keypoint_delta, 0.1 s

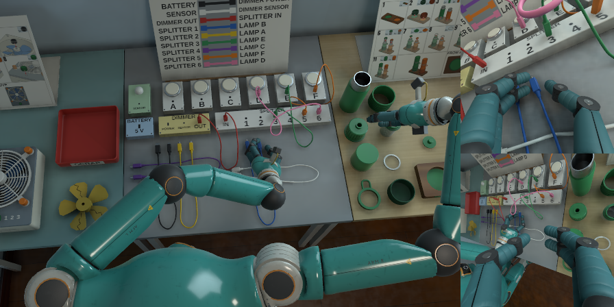R 372 987 489, -50 81 30, 86 45 23, 21, tips 0 -19 146, 12 18 147, -12 19 147. L 100 1249 524, -5 54 84, 91 37 -18, 21, tips 0 20 145, 12 -19 146, -12 -18 146. Base. Camera 1270, 0 93 37, 100 0 0

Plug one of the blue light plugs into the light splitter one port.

R500500500t500500500i500500500m500501500 L500502500495498501503501499t500498500i500502500m500503500 B500500500
